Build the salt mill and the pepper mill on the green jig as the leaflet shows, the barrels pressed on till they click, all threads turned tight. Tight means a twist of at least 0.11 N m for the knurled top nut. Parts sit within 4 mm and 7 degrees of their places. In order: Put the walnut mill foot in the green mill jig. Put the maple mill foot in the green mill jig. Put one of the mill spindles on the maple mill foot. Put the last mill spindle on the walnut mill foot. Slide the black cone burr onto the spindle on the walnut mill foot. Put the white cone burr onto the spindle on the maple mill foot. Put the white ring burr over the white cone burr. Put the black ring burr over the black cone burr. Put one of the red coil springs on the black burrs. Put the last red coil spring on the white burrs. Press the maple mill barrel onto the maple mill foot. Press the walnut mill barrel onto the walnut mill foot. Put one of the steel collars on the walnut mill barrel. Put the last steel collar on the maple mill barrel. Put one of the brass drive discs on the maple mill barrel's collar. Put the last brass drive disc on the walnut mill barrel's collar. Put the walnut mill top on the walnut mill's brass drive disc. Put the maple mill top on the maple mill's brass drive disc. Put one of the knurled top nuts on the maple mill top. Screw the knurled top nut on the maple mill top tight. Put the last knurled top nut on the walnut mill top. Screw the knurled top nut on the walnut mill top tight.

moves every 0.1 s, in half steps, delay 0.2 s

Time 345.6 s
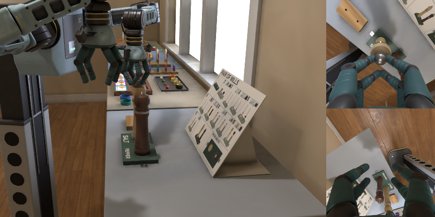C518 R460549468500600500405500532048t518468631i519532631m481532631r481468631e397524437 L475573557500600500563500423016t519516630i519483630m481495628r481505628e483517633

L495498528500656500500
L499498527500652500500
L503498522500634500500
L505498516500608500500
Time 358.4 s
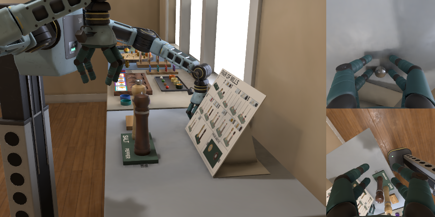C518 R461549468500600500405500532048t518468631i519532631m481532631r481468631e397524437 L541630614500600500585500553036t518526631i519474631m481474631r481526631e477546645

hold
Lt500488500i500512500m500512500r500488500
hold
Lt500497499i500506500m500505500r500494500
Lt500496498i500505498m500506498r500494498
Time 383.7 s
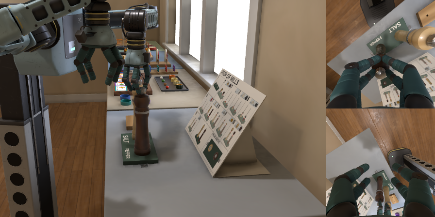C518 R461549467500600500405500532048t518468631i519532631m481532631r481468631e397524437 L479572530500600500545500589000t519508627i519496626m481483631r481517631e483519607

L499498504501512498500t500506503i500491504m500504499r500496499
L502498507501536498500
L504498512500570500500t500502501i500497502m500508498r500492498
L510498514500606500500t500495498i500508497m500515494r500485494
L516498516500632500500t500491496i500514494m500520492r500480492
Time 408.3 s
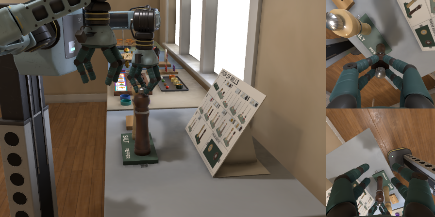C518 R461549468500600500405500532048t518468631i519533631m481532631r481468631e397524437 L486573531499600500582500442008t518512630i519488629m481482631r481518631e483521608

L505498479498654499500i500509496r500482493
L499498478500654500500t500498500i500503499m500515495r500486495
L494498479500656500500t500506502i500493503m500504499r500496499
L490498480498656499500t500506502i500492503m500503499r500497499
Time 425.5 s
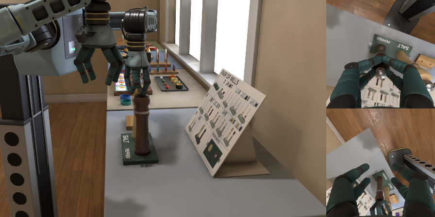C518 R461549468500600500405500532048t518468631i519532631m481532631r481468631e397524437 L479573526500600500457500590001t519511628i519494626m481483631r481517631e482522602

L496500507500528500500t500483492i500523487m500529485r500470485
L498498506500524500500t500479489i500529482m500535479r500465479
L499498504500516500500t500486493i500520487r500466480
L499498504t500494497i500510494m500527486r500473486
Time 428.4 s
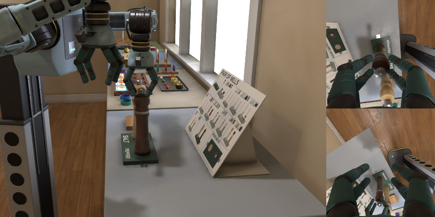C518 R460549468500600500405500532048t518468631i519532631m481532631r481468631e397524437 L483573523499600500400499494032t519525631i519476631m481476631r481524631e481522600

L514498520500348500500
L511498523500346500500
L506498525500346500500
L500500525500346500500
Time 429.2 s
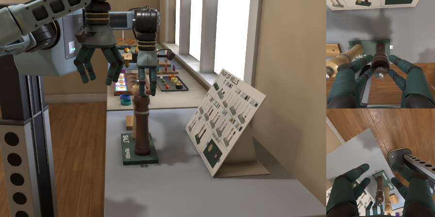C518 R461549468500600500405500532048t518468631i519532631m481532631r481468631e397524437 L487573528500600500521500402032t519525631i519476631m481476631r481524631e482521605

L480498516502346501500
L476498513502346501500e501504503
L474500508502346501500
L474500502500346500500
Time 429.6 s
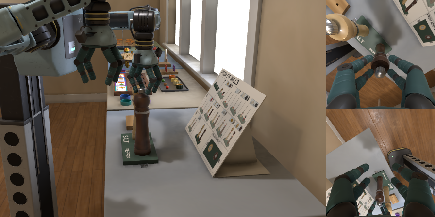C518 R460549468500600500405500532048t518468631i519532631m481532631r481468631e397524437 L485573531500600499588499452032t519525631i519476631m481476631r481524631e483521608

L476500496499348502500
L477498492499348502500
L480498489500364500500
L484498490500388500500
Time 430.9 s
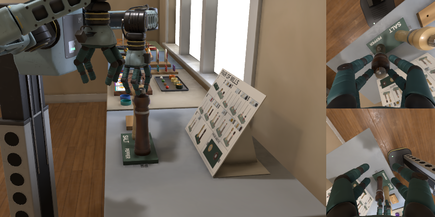C518 R460549468500600500405500532048t518468631i519532631m481532631r481468631e397523437 L479573530500600500545500589032t519524631i519476631m481476631r481524632e483520606

Lt500495500i500505500m500506500r500494499
Lt500496498i500504498m500507497r500492497
Lt500488495i500516492m500519492r500480491
L499498502498502499500t500482491i500526485m500530484r500469483
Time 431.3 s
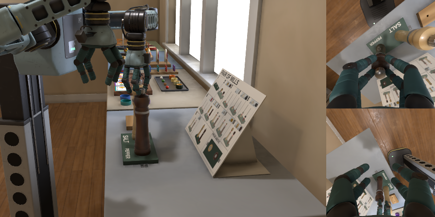C518 R460549468500600500405500532048t518468631i519532631m481532631r481468631e397523437 L479573530500600500545500589015t519516631i519485631m481481632r481518632e483520606

L499498504498510499500t500482491i500527484m500534481r500465480
L500498506498520499500t500488493i500519488m500532482r500467481
L500498506500526500500t500495497i500509495m500524489r500476488
L500498506500528500500t500501500i500499500m500514494r500485494
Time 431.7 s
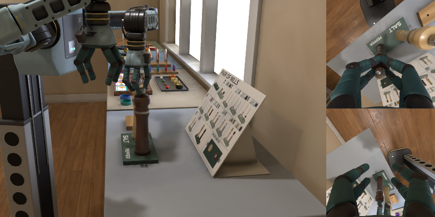C518 R461549467500600500405500532048t518468631i519533631m481532631r481468631e397523437 L479573530500600500546500589000t519506627i519496626m481483631r481516631e483520606

L502498507500530500500t500508503i500490504m500504499r500495499
L502498507500530500500i500490503
L502498507500530500500t500504502i500494502m500507498r500493498
L502498507500530500500t500491496i500512494m500521491r500479490
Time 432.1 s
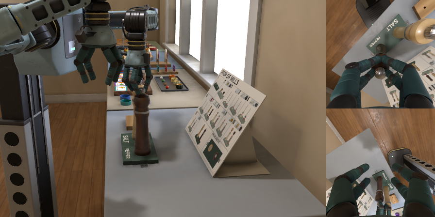C518 R461549468500600500405500532048t518468631i519532631m481532631r481468631e397523437 L479573530500600500559500581000t519509628i519493627m481482631r481516631e483520607

L501498504500530500500t500482490i500526485m500534482r500467481
L501498504500530500500t500481489i500528482m500537478r500464477
L501498504500530500500t500487492i500520487m500536479r500465478
L502498505498530499500t500494497i500511494m500527487r500473486
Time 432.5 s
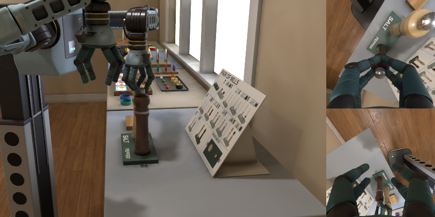C518 R461549468500600500405500532048t518468631i519532631m481532631r481468631e397523437 L480573531500600500572500570000t519507627i519496626m481482631r481515631e483521608

L502498505498530499500t500501500i500502499m500518492r500482492
L502498505498530499500t500507503i500492503m500509497r500491497
L502498505501530498500t500508503i500488504m500505498r500495498
L502498505501530498500t500505502i500491503m500507498r500493498
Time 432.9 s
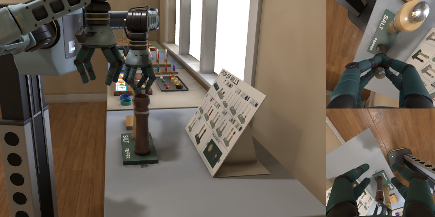C518 R460549467500600500405500532048t518468631i519532631m481532631r481468631e397523437 L481573531500600500583501556000t519508627i519496625m481482631r481516631e483521608

L501498504500530500500t500493496i500509495m500521491r500479490
L501498504500530500500t500482491i500526485m500534482r500467481
L501498504500528500500t500481490i500528483m500537479r500464478
L502498505500528500500t500488493i500519488m500535479
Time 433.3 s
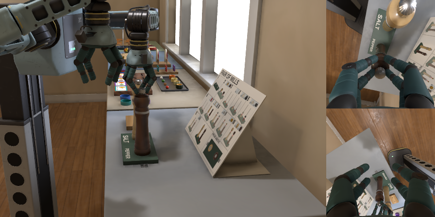C518 R461549467500600500405500532048t518468631i519532631m481532631r481468631e397523437 L481573532500600500591500542008t519512629i519489628m481482631r481516631e483521608

L503498503500530500500t500494498i500509495m500527487r500472486
L503498503498530499500t500500501i500501500m500518493r500481492
L503498503498530499500t500507503i500491504m500508497r500491497
L503498503498530499500t500509503i500488504m500504498r500495498
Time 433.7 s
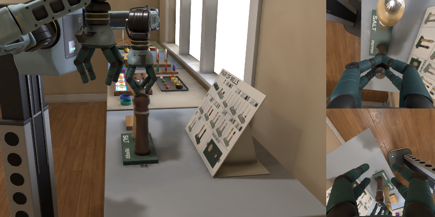C518 R461549468500600500405500532048t518468631i519532631m481532631r481468631e397523437 L482573532500600500596500526000t519507626i519496625m481483631r481516631e483521609

L503498503500530500500t500506502i500491503m500506498r500493498
L503498503500530500500t500493497i500509495m500521491r500479491
L501498503500530500500t500481491i500525485m500534482r500467481
L501498503500530500500t500480490i500528483m500537479r500464478
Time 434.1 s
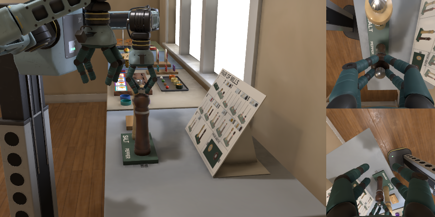C518 R461549468500600500405500532048t518468631i519532631m481532631r481468631e397523437 L483573532500600500600500509012t519515630i519487628m481481631r481516631e483521609

L501498503500530500500t500488493i500518488m500536479
L501498503500530500500t500494497i500509495m500527486r500473485
L504498501498530499500t500501500i500500501m500518492r500482492
L504498501498530499500t500507503i500491504m500509497r500491497
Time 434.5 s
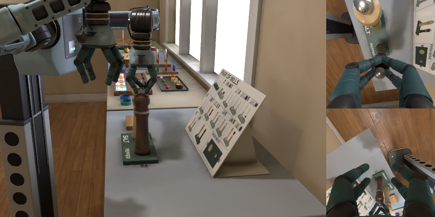C518 R461549467500600500405500532048t518468631i519532631m481532631r481468631e397523437 L483573532500600500600500492000t519507626i519497624m481483631r481515631e483521609

L504498501498530499500t500509504i500487505m500505499r500495499
L502498501500528500500t500506503i500491504m500507498r500493498
L502498501500528500500t500493497i500509496m500521491r500479491
L502500501500530500500t500481490i500526485m500534482r500467481
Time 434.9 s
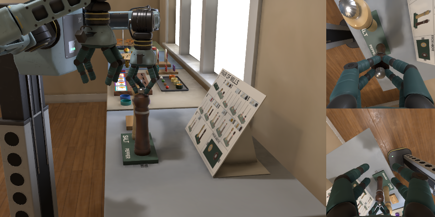C518 R460549468500600500405500532048t518468631i519532631m481532631r481468631e397523437 L484573532500600500597500476006t519513629i519490627m481481631r481516631e483521609

L502500501500530500500t500480489i500528482m500537478r500464477
L502498501500530500500t500488493i500518488m500536479r500465478
L502498501501530498500t500494498i500509495m500528487r500473486
L502498501499530497500t500501501i500501500m500519492r500482492
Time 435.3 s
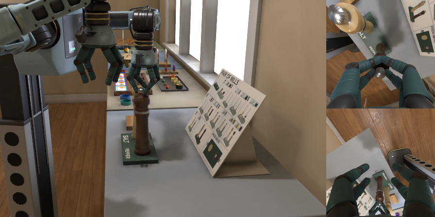C518 R461549467500600500405500532048t518468631i519532631m481532631r481468631e397523437 L485573532499600500592500460000t519507626i519497624m481482631r481515631e483521609

L502498501498530499500t500507503i500491504m500509497r500492497
L502498501500530500500t500509503i500487504m500505498r500495498
L503498499500530500500t500506502i500491503m500506498r500493498
L503498499500530500500t500493497i500509496m500521491r500479491
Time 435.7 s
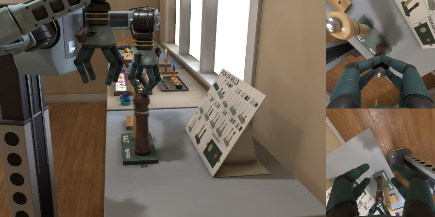C518 R460549467500600500405500532048t518468631i519533631m481532631r481468631e397523437 L486573531500600500584500445000t519509628i519495626m481482631r481516631e483521608

L501498498500530500500t500481491i500526486m500534482r500467481
L500498500500530500500t500480489i500528483m500537478r500464477
L500498500500530500500t500488493i500518488m500535479r500465478
L500498500498528499500t500494498i500509495m500527487r500473486
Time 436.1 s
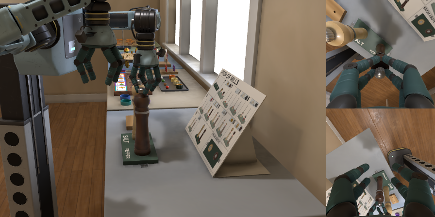C518 R461549467500600500405500532048t518468631i519532631m481532631r481468631e397523437 L486573531500600500573500432000t519507627i519496625m481482631r481515631e483521607

L501498498498530499500t500501501i500501500m500518493r500482492
L501498498498530499500t500507503i500491504m500509497r500491497
L501498498500530500500t500509503i500487504m500505498r500495498
L501498498500530500500t500506502i500491503m500507498r500493498
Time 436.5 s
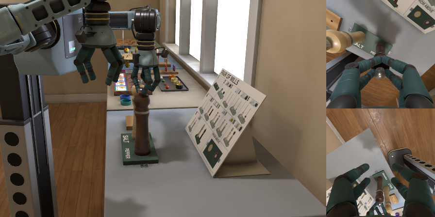C518 R461549467500600500405500532048t518468631i519532631m481532631r481468631e397523437 L487573530500600500561500421000t519508627i519496625m481482631r481515631e483521607

L501498498500530500500t500493497i500509496m500521492r500479491
L501498498500530500500t500481491i500525486m500534482r500467481
L501498498500530500500t500480489i500528482m500537478r500464477
L501498498500530500500t500488493i500518488m500535479r500465478
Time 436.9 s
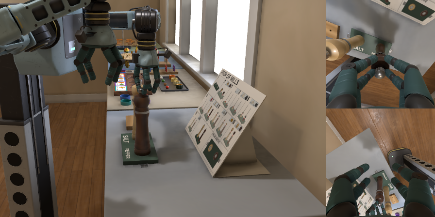C518 R461549467500600500405500532048t518468631i519532631m481532631r481468631e397523437 L487573529500600500545500410002t519510628i519492627m481482631r481516631e483521606

L498498499498530499500t500495497i500509495m500527486r500473486
L498498499498528499500t500501501i500501500m500518492r500482492
L498498499498528499500t500507503i500491504m500508497r500491497
L499498497500530500500t500509504i500487505m500505499r500495499
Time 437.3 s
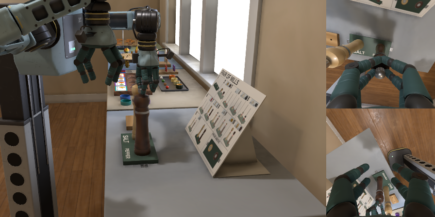C518 R461549467500600500405500532048t518468631i519532631m481532631r481468631e397523437 L488573529500600500531500405000t519507626i519496624m481483631r481515631e482521605

L499498497500530500500t500506503i500490504m500507498r500493498
L499498497500530500500t500493497i500509496m500521491r500479491
L499500497500530500500t500481490i500526485m500534482r500467481
L499500497500530500500t500480489i500529482m500537478r500464477
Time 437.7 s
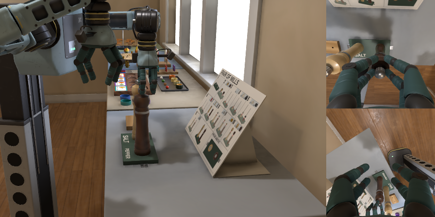C518 R460549468500600500405500532048t518468631i519532631m481532631r481468631e397523437 L488573528500600500515500401012t519515630i519487629m481481631r481516631e482521605

L499498497500530500500t500488493i500518488m500536479r500465478
L498498499500530500500t500495498i500509495m500527487r500473486
L496498499498530499500t500501501i500501500m500519493r500482492
L496498499498530499500t500507503i500491504m500509497r500491497
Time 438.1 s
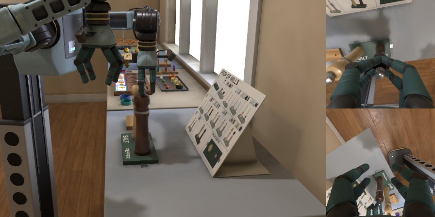C518 R460549468500600500405500532048t518468631i519532631m481532631r481468631e397523437 L488573527500600500498500400000t519507626i519497624m481482631r481515631e482521604

L497498497500530500500t500509504i500487505m500505499r500495499
L498498499500526500500t500506503i500491504m500507498r500493498
L498498499500518500500t500493497i500509495m500521491r500479490
Lt500481490i500526485m500534482r500466481
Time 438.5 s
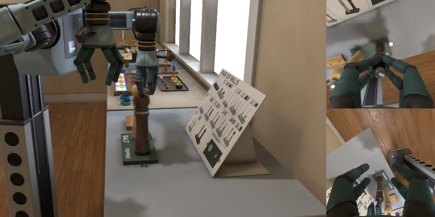C518 R461549468500600500405500532048t518468631i519532631m481532631r481468631e397523437 L488573527500600500479500402010t519514630i519488628m481481631r481517632e482521603

Lt500480489i500528482m500537478r500463477
Lt500488493i500518488m500535479r500465478
Lt500494497i500509495m500527486r500473485
Lt500501500i500500501m500518492r500482492
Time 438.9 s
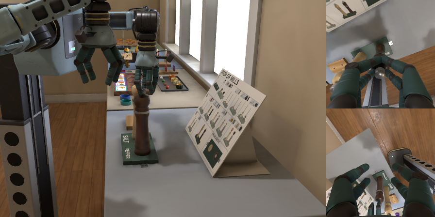C518 R461549467500600500405500532048t518468631i519533631m481532631r481468631e397523437 L488573526500600500473500404000t519507626i519497624m481483631r481515631e482521603

Lt500507503i500491504m500509497r500491497
L497498501500504500500t500509504i500487505m500505499r500495499
L497498501500512500500t500505502i500492503m500508497r500492497
L496500499500520500500t500492496i500510494m500523490r500477489
L496500499500526500500t500481490i500526484m500535480r500465479
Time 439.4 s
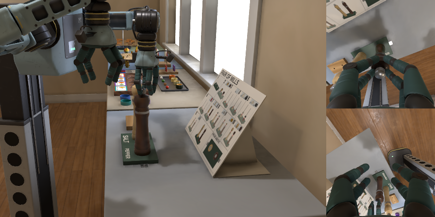C518 R460549468500600500405500532048t518468631i519532631m481532631r481468631e397523437 L488573526500600500472500404010t519514630i519488628m481481631r481516632e482521603

L496498499500528500500t500481490i500527483m500537478r500464477
L496498499500530500500t500489494i500517490m500535480r500466479
L496498499498530499500t500495498i500508496m500526487r500474486
L496498499498530499500t500501501i500499501m500517493r500482492
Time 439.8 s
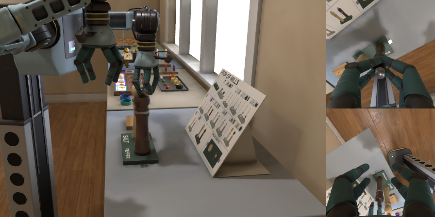C518 R460549467500600500405500532048t518468631i519532631m481532631r481468631e397523437 L487573526500600500459500409000t519507626i519497624m481483631r481515631e482521602

L494498498500530500500t500508504i500490505m500508498r500492498
L494498498500530500500t500509504i500487505m500505499r500495499
L494498498500528500500t500504502i500493503m500508497r500492497
L496498499500528500500t500491496i500512494m500523490r500477489
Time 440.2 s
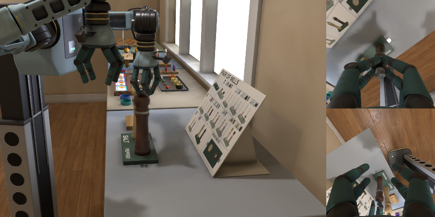C518 R460549468500600500405500532048t518468631i519532631m481532631r481468631e397523437 L487573525500600500444500417003t519512629i519492627m481482631r481516631e481522602

L496500501500528500500t500480489i500527484m500535480r500465479
L496498501500530500500t500481489i500527483m500537478r500464477
L494498500498530499500t500488494i500517489m500535480r500466479
L494498500498530499500t500495498i500508496m500526488r500473487
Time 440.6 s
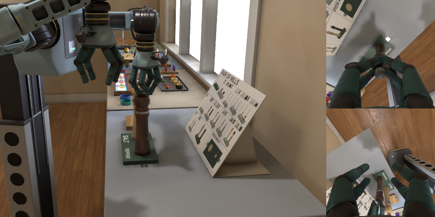C518 R461549467500600500405500532048t518468631i519532631m481532631r481468631e397523437 L487573524500600500432500427000t519507626i519496624m481483631r481515631e481521601

L494498500500530500500t500501501i500500501m500517493r500482493
L494498500500530500500t500508503i500490504m500507497r500492497
L494498500500528500500t500509503i500488504m500504498r500495498
L494498500500528500500t500504502i500493503m500508498r500492497
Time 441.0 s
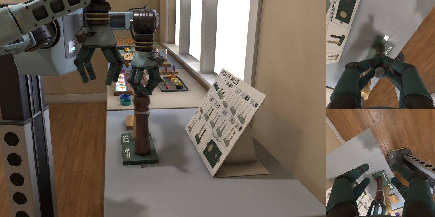C518 R460549468500600500405500532048t518468631i519532631m481532631r481468631e397523437 L486573524500600500420500440000t519508627i519495625m481482631r481516631e481522601

L496498501500528500500t500491497i500512495m500523491r500478490
L494498500500530500500t500480490i500527485m500535481r500466480
L494498500500530500500t500481489i500527483m500537478r500463477
L494498500500530500500t500488493i500518488m500534480r500465479
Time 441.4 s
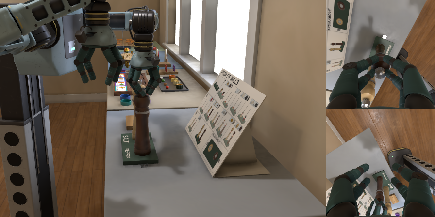C518 R461549468500600500405500532048t518468631i519532631m481532631r481468631e397523437 L485573523500600500411500455000t519507627i519496625m481483631r481516631e481522600

L494498500500530500500t500495497i500509495m500526487r500473486
L493498502500530500500t500501500i500499500m500517493r500482492
L493498502500530500500t500507503i500490504m500507498r500492497
L493498502500528500500t500509504i500488505m500504499r500495499
